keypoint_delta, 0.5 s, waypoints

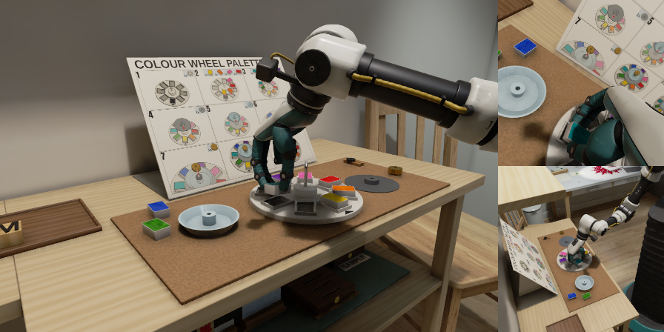R 41 196 556, 1 99 -17, -60 14 79, 25, tips 15 25 125, 24 65 125, 7 66 125, -10 42 59, -22 41 53. Base. Camera 256, 0 29 96, 100 1 0

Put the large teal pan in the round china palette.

R497515500494503517514499493t500504500i500499500m500499499r500500503l500499503
